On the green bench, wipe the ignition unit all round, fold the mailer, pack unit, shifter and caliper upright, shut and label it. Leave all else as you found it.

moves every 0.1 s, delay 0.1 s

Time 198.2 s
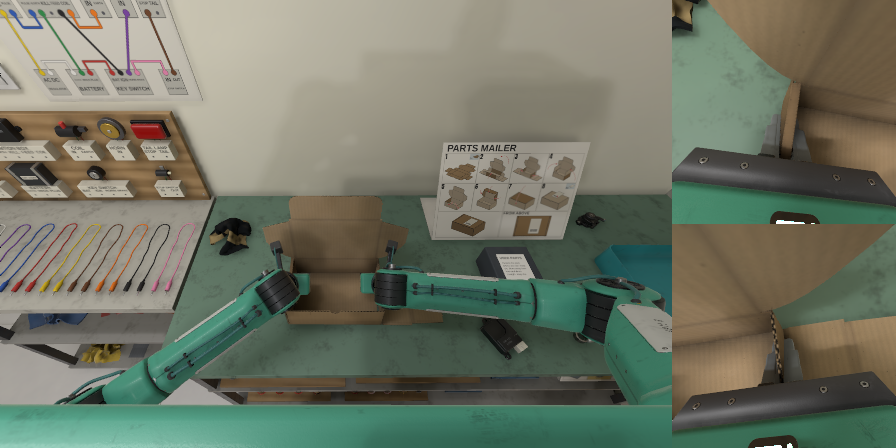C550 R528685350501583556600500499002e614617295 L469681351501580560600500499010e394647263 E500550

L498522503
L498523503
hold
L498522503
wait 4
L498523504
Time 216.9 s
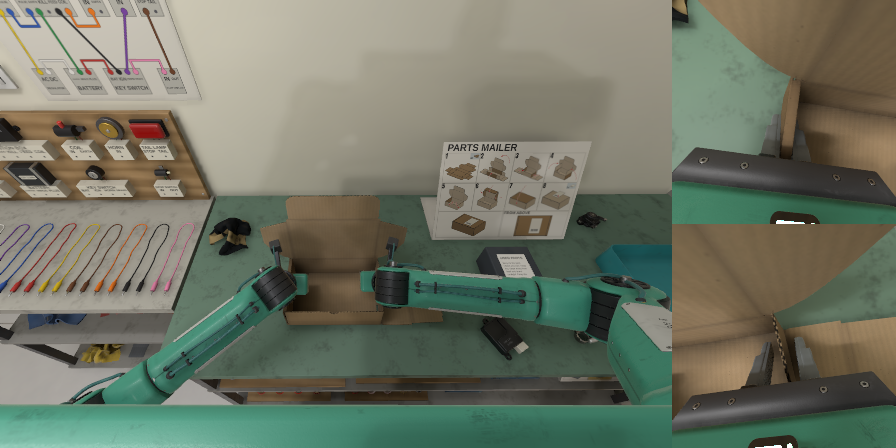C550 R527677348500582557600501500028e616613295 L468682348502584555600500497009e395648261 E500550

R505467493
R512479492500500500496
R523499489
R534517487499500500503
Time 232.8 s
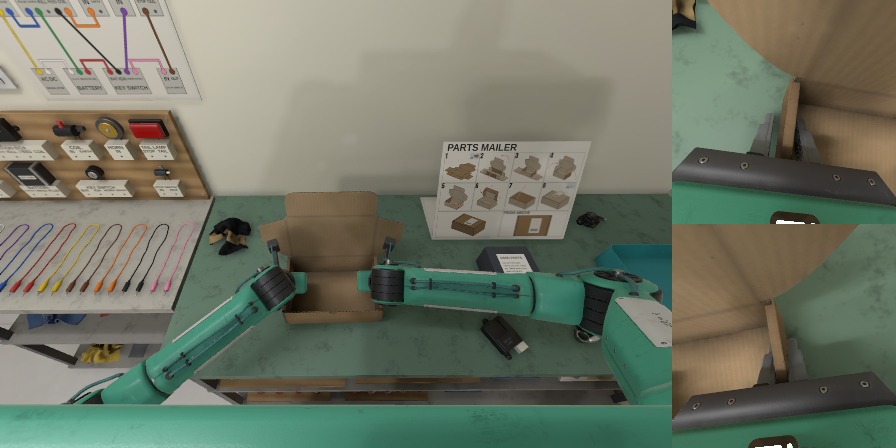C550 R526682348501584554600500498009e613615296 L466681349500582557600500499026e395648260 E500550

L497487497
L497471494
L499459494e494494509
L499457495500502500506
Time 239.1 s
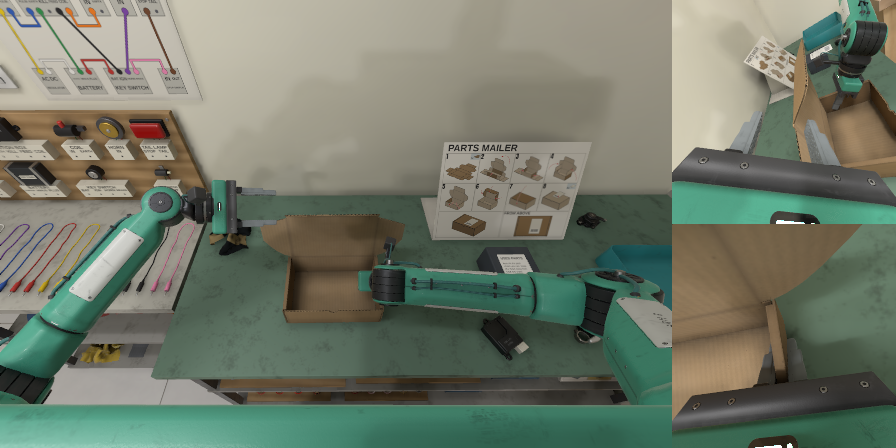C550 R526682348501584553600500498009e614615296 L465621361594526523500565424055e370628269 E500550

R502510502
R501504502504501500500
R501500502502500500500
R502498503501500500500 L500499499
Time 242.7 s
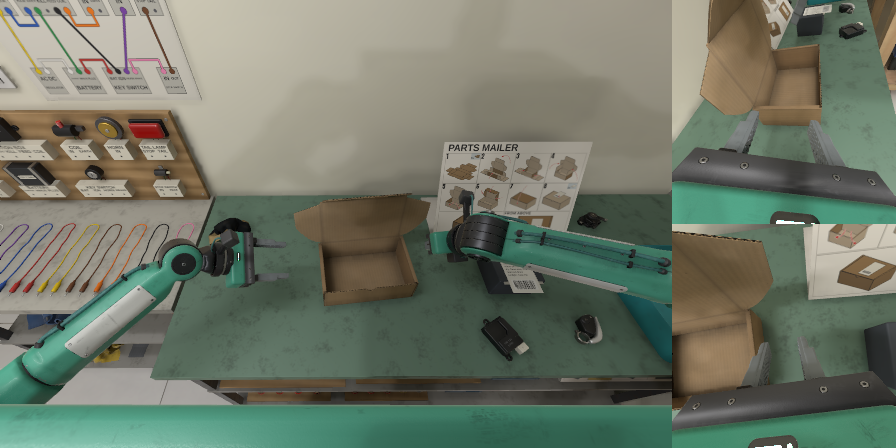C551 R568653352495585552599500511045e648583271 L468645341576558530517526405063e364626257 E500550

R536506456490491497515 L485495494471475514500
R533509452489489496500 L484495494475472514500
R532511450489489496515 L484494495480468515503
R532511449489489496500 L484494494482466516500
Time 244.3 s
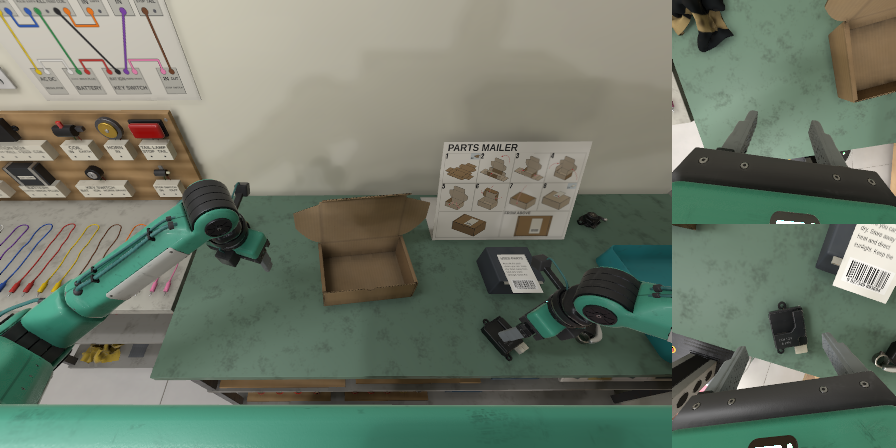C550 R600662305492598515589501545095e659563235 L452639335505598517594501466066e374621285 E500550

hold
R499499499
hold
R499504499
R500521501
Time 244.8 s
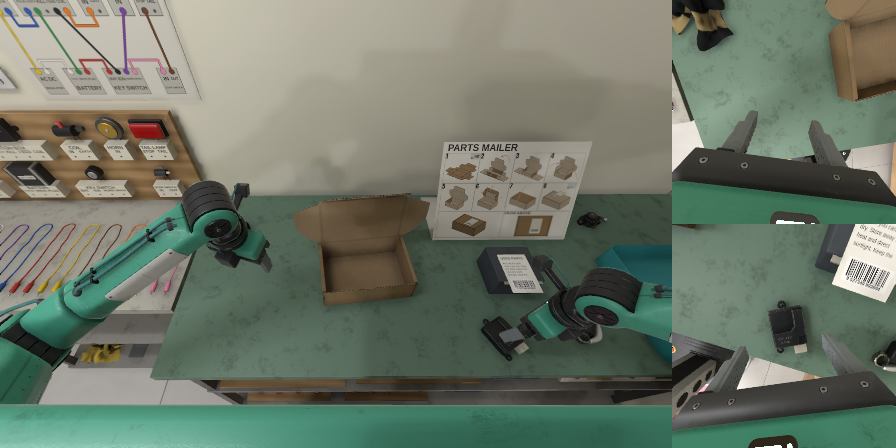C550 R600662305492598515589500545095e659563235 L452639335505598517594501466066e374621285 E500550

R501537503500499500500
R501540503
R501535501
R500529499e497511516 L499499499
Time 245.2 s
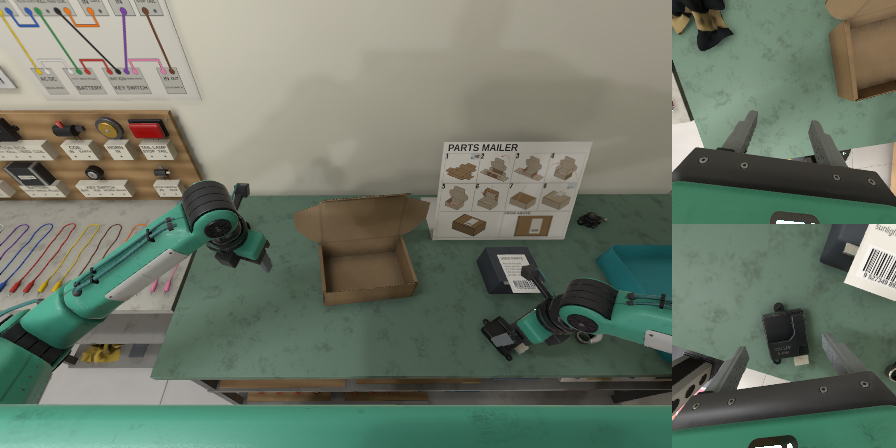C551 R601679306491599515589501546095e658570242 L452639335505598517594501466066e374621284 E500550

R500522499e497509513
R499510500
hold
R499499499
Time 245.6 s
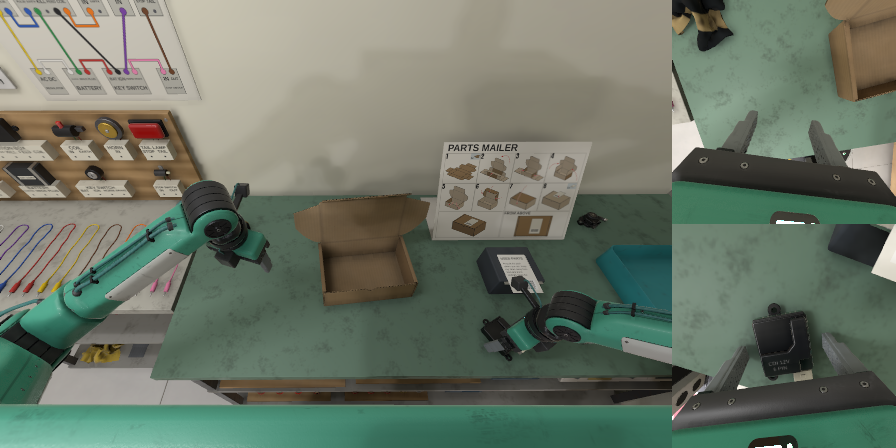C551 R601685306491598515589501546095e657573246 L452639335505598517594501466066e374621285 E500550

R500499499500500499460
R500499499500500499460
R499499500500500500460
R499499500500500500490
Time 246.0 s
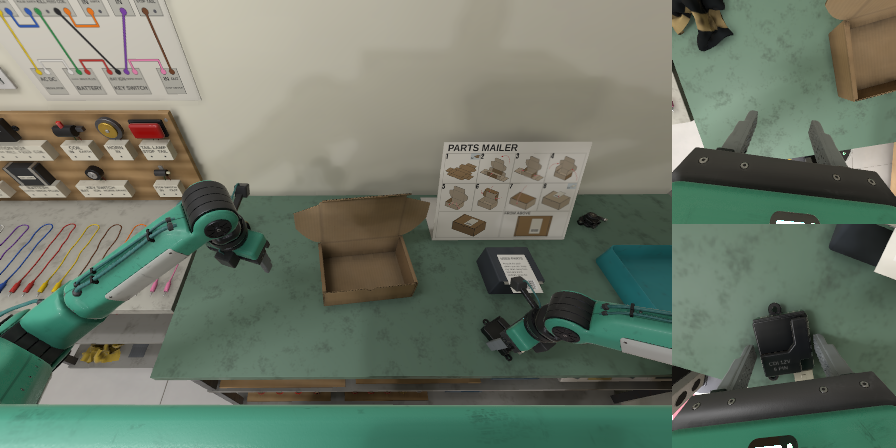C550 R601685306492599515589500546064e657573246 L452639335505598517594501466066e374621285 E500550

R499499499500500500490
R500499499500500500490
hold
hold
R499499499
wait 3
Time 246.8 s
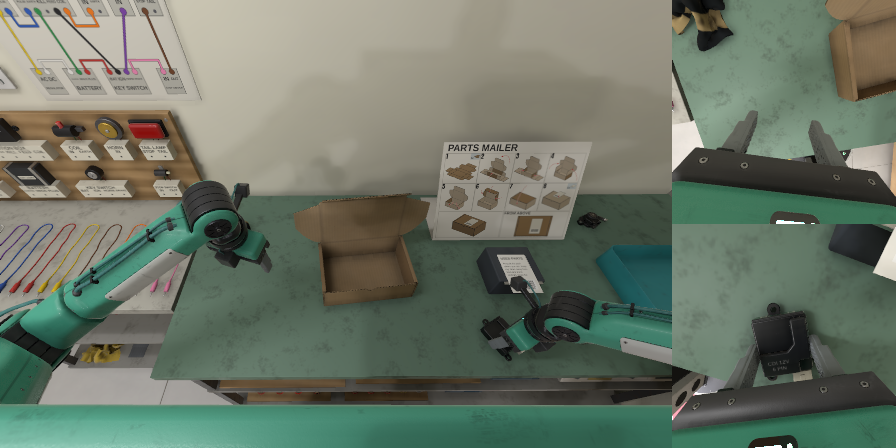C550 R601685306492599515589500546063e657573246 L452639335505598517594501466066e374621285 E500550

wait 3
R498476500
R498454500
R495446500
R491452502
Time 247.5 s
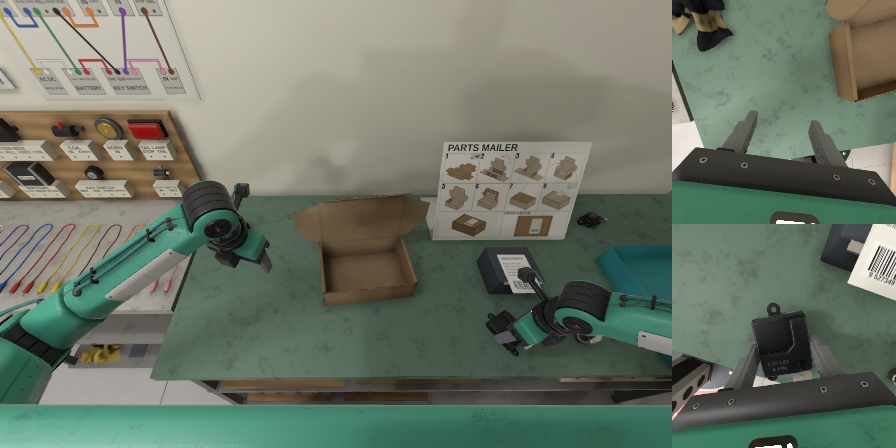C550 R600670307492599515589500546063e659567240 L452639335505598517594501466066e374621285 E500550

R481462507500499500500
R471474512
R460485517501499500500
R453493519500498500500
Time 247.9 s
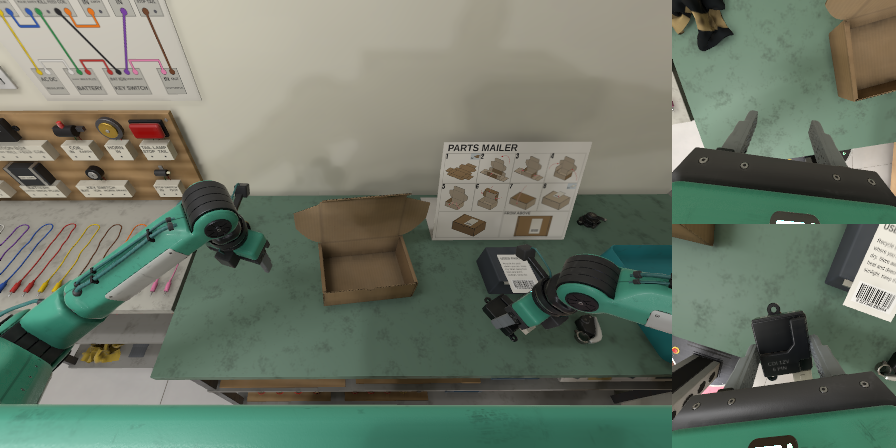C550 R589659312492599515588500547063e658569246 L452639335505598517594501466066e374621285 E500550

R449496520e485523553
R448497520500498500500
R448497520501498500500
R448497520501498501500
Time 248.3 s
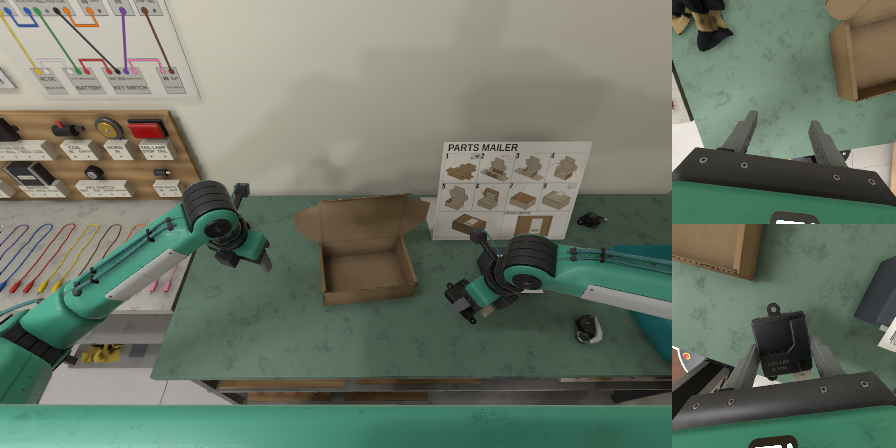C551 R568657321492599515587500550063e650579268 L452639335505598517594501466066e374621284 E500550

R449497520
R449497520500499500500e467517549
R449497520500498500500e463514548
R449497520e460513545
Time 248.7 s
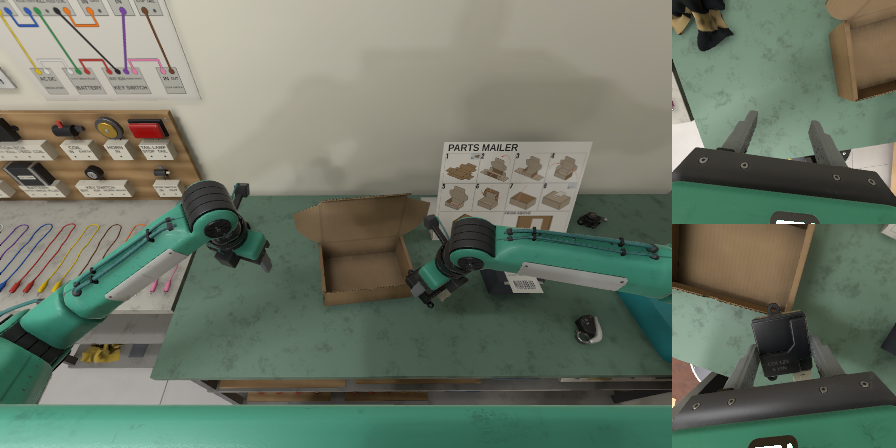C551 R547657330491599514586500552063e637587288 L452639335505598517594501466066e374621284 E500550

R449497520501498500500
R449497520
R449497520500498501500
R449497520500498501500
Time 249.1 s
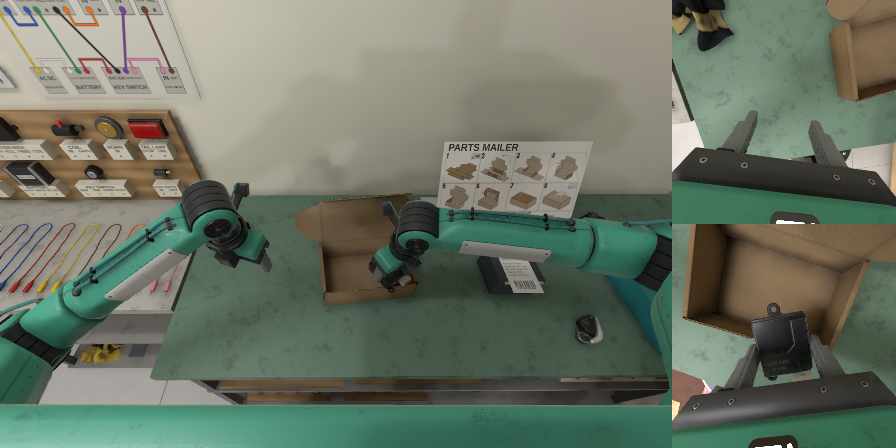C551 R525656339491599514584500554063e619592305 L452639335505598517594501466066e374621284 E500550

R450497520e452504530
R453500519501499500500
R466511513
R480524507500499500500
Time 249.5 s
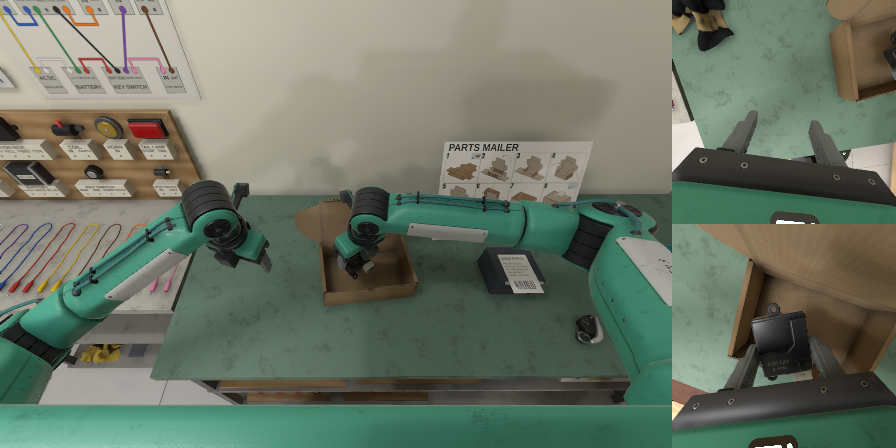C551 R505659348491599514583500555063e602594315 L452639335506598517594500466066e375621284 E500550

R493533502
R499537499
R502536498
R502532499e496513495
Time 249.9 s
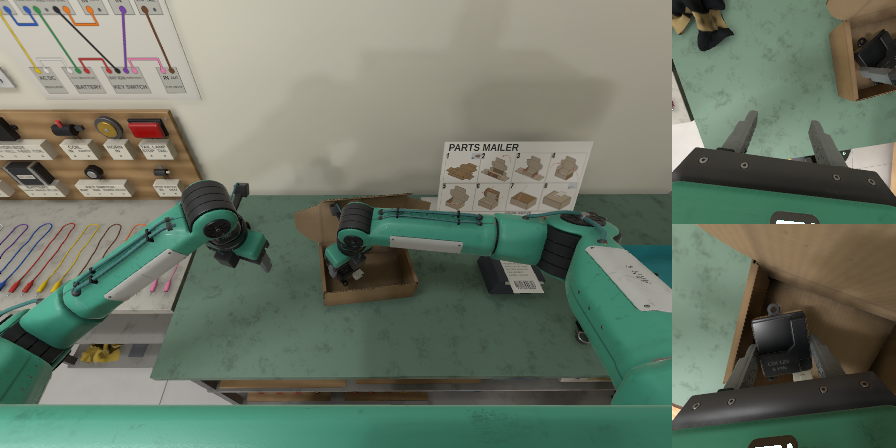C551 R504673348491599514583500556063e597602314 L452639335506598517594500466066e374621284 E500550

R501526499e496509496
R500519499
R500510498
R501503498
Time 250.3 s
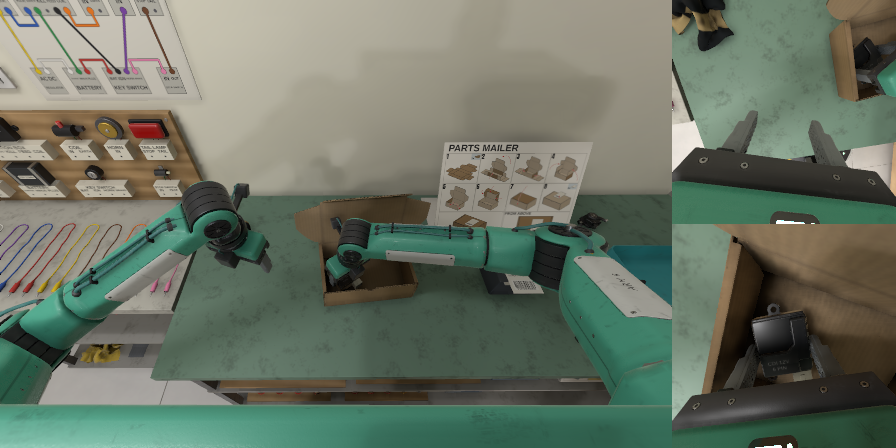C551 R504682348491599514583500556063e596606312 L452639335506598517594500466066e374621284 E500550

hold
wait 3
R501498500
hold
hold
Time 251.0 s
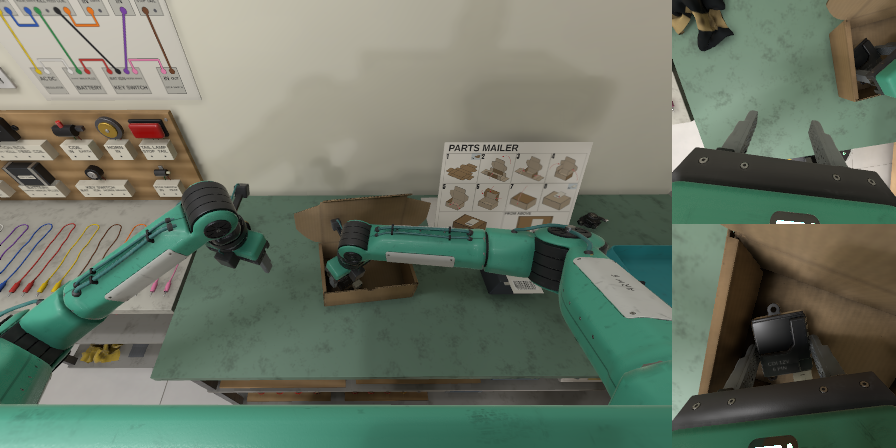C551 R504682349490599514583500556063e596606312 L452639335506598517594500466066e374621284 E500550

hold
R501500499
R501502499
R501504499
R500505499
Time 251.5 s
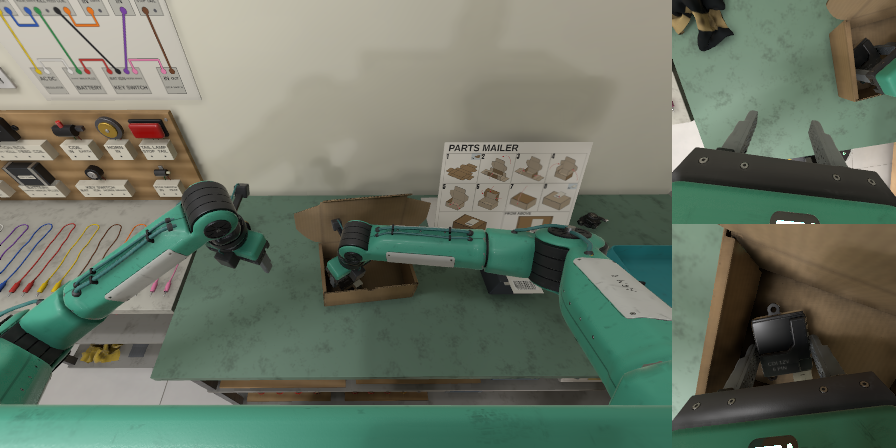C551 R504683349490599514583500556063e596606312 L452639335506598517594500466066e374621284 E500550

R500505498
R500499499
hold
hold
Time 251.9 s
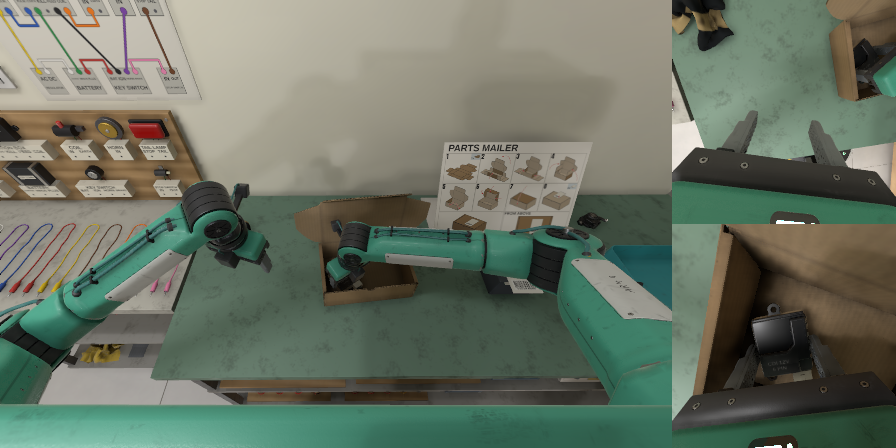C551 R504684349490599514583500556063e595607312 L452640335506598517594500466066e374621284 E500550

hold
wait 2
R501499498500500500513
hold
hold
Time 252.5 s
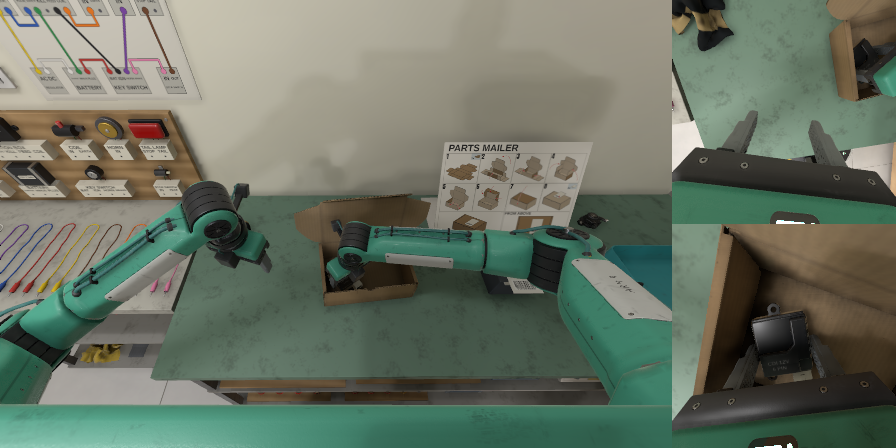C551 R504684348491599514583500556076e596607312 L452639335506598517594500466066e374621284 E500550

hold
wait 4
R502485497
R503470496
R502458497
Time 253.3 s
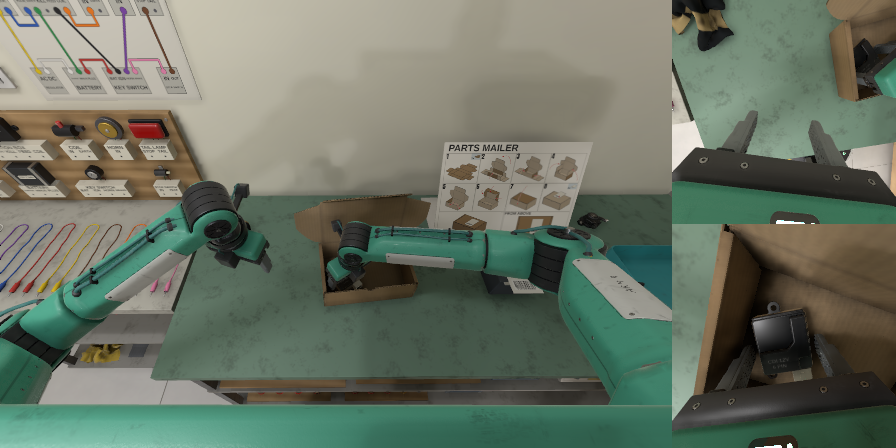C551 R505680348491599514583500556076e598604312 L452639335506598517594500466066e374621284 E500550

R501454499
R506454502501500500500e510477507
R514459503e516477503
R531472502e528481494
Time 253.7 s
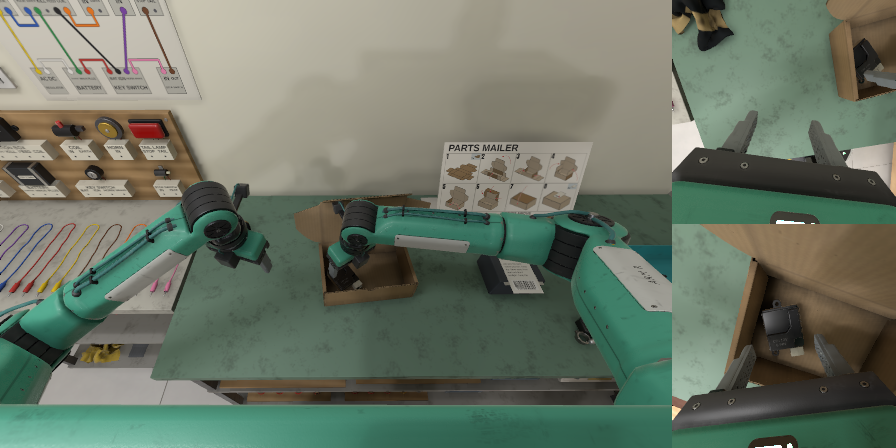C551 R507661348490598515583500556076e603595314 L452639335506598517594500466066e374621284 E500550

R545485501e539486484
R555492502e544488477
R557494502e544487474
R557496501e542487472
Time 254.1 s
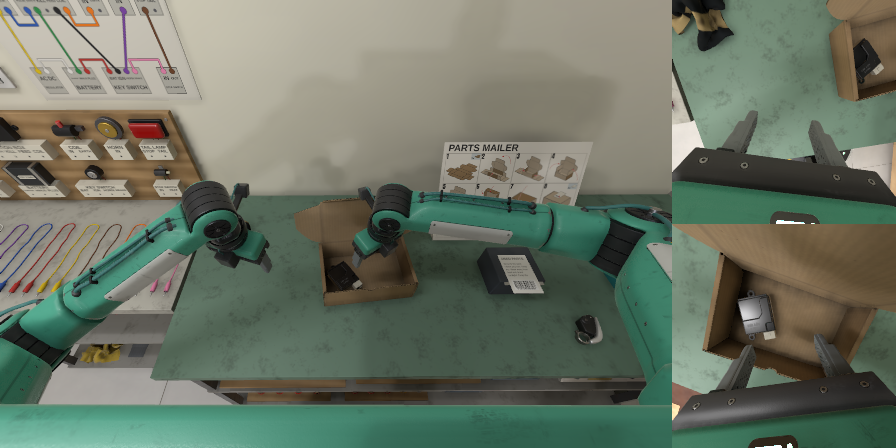C551 R526655349490598515583500556076e620590305 L452639335506598517594500466066e374621284 E500550

R557496501e539487470
R557495502e537486468
R557495501e533486468
R556496499e531486467
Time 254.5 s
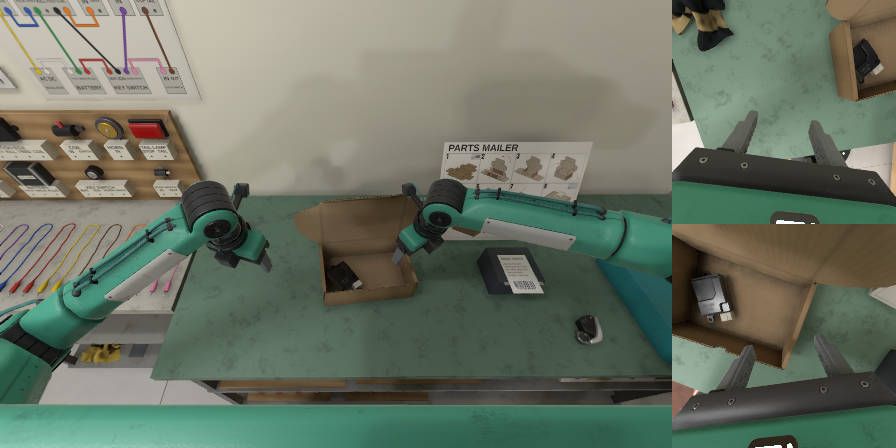C551 R550654349490598515583500556076e636584291 L452640335506598517594500466066e374621284 E500550

R556497498
R555498493501504500500
R553501487501508500500
R552503481502512500500
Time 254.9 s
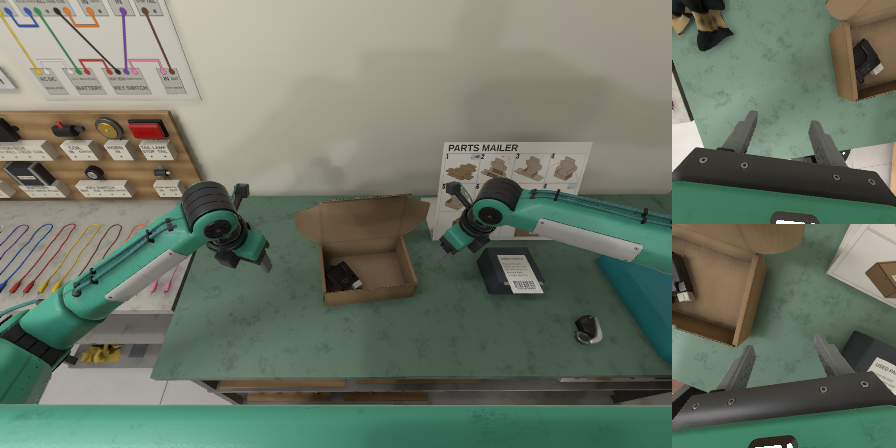C551 R574653347490598516585500552076e648578274 L452639335506598517594500466066e374621284 E500550

R552505478502514500500
R551505476503514500500
R551505476503514500500
R551505476502514501500
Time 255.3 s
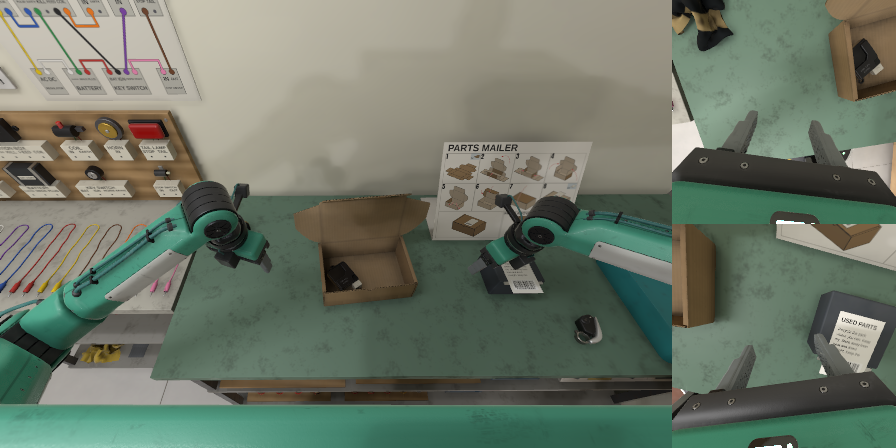C551 R596655338494598521594499535076e656572254 L452639335506598517594501466066e374621284 E500550

R551505476502514501500
R551505476502514500500
R551505475503514500500
R551504475503514500500
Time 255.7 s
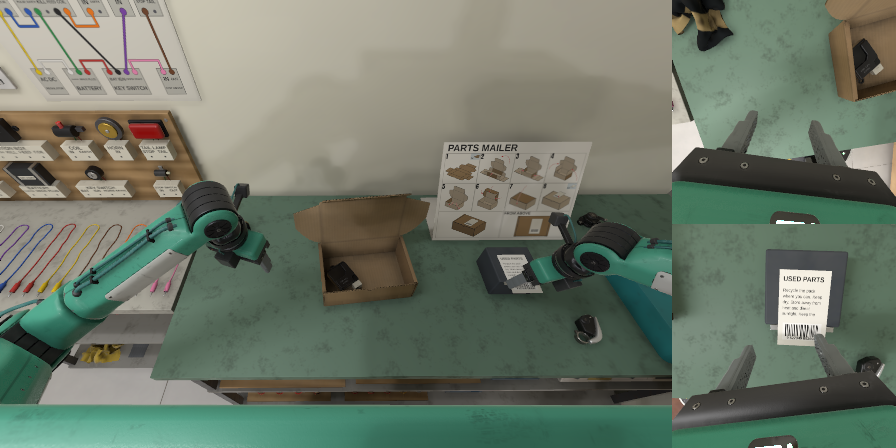C550 R620658327498597526599499512076e659564237 L452639335505598517594501466066e374621285 E500550

R551504475502513500500
R551505476502514501500
R552505476502514500500e500486475
R551505475503514500500e498488477
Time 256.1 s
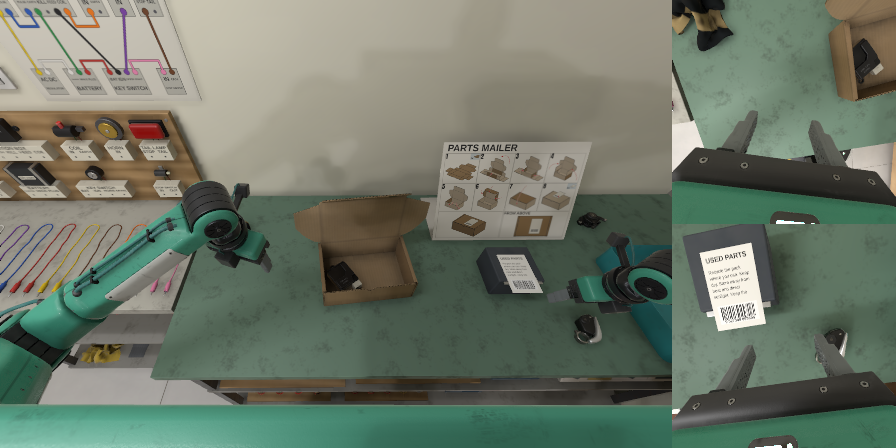C550 R640661318502596528600500494076e659556225 L452639335505598517594501466066e374621285 E500550

R547504477503513500500e498490481
R530502484501508500500
R510499495
hold
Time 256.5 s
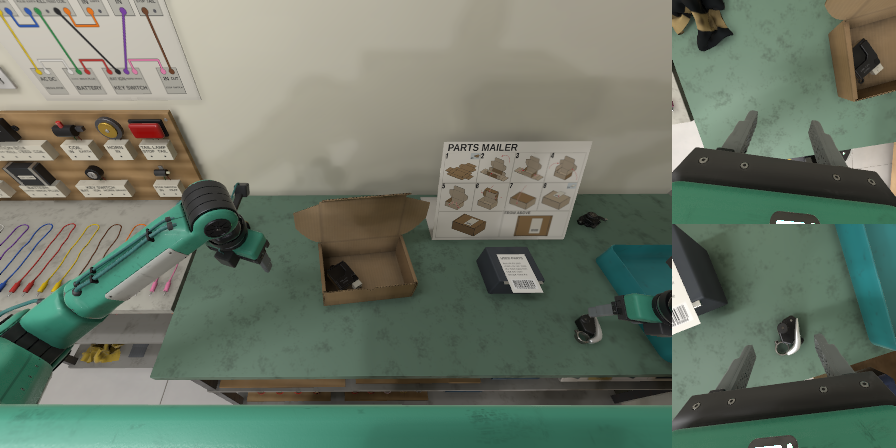C550 R656662310506595531598501479076e658552219 L452639335505598517594501466066e374621285 E500550

hold
hold
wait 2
R498499499
hold
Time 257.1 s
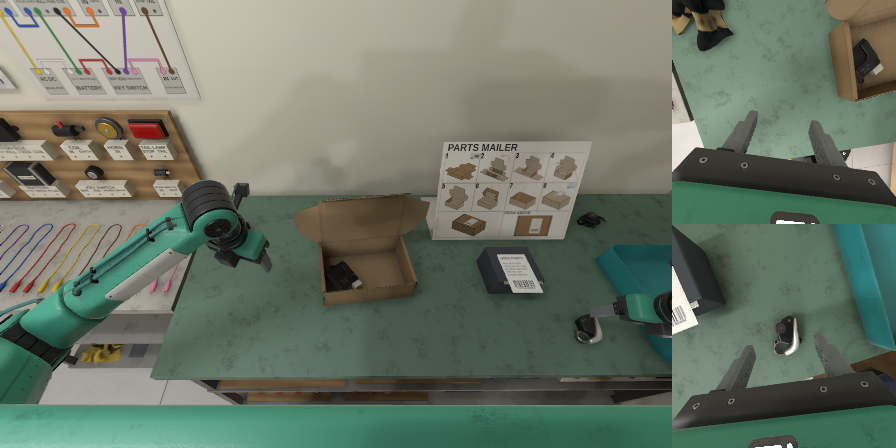C550 R656662310506595530598500479076e658552219 L452639335505598517594501466066e374621285 E500550

hold
hold
R500517501500502500500
R501535504500503500500
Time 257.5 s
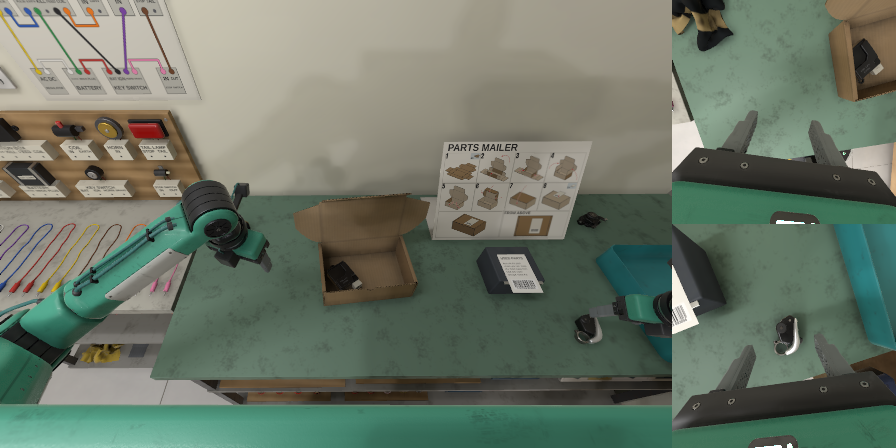C550 R656667311507595530597500477076e659554221 L452639335506598517594501466066e374621285 E500550

R501540505500503500500
R501535503
R500529500
R499523498
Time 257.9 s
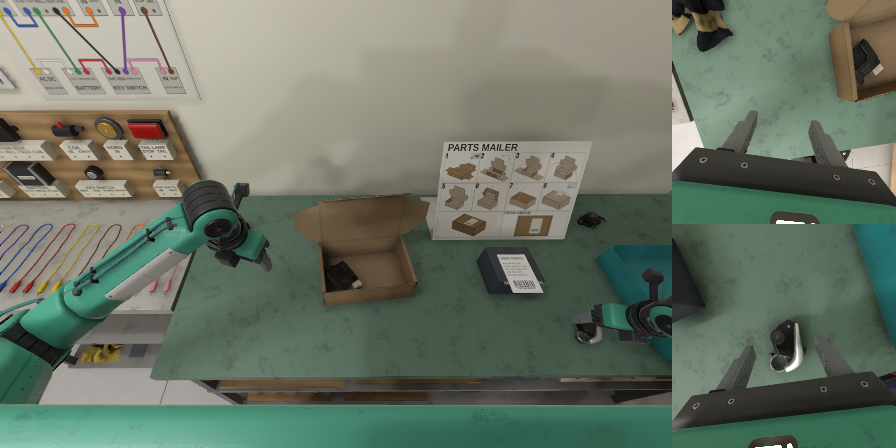C551 R656682312507595530597500475076e659561231 L452639335505598517594501466066e374621285 E500550

R499512498
R499503499
R500499500
R499499500500500500460
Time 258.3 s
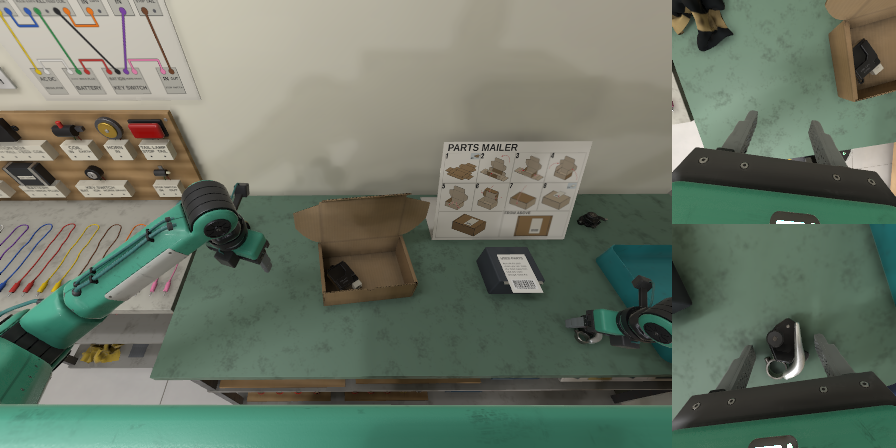C550 R656685312507595530597500475076e659563233 L452639335505598517594501466066e374621285 E500550

R499498499500500500460
R499498499501500500460
R500498499501500500460
R499499499500500500490
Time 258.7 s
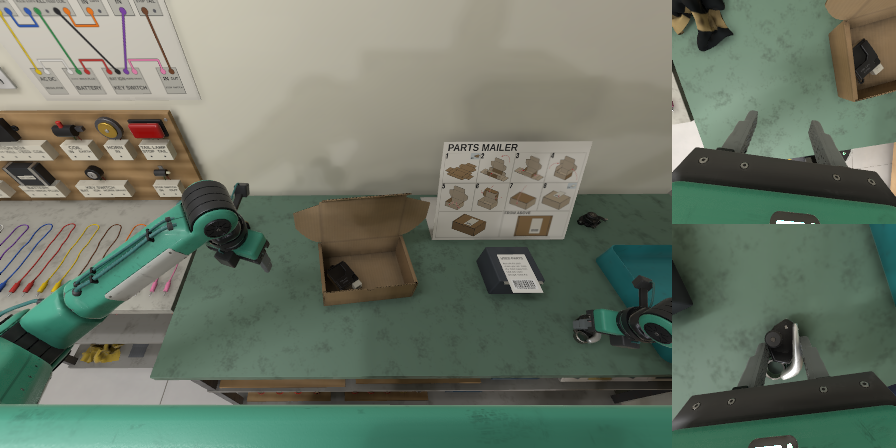C550 R656684312507595531597501475041e659563232 L452639335505598517594501466066e374621285 E500550

R499499499500500500490
R499499500500500500490
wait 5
R499476499
R499454499
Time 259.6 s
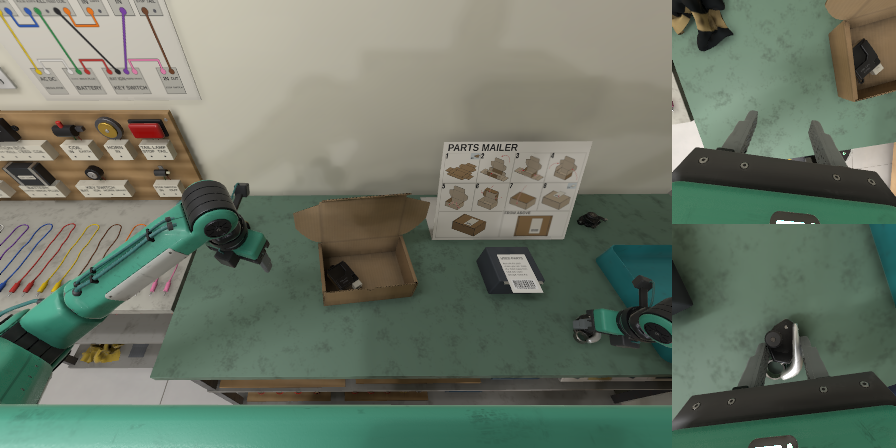C550 R656684312507595530597501475041e659561231 L452639335505598517594501466066e374621285 E500550

R496445499
R490450501
R480462505
R469474509
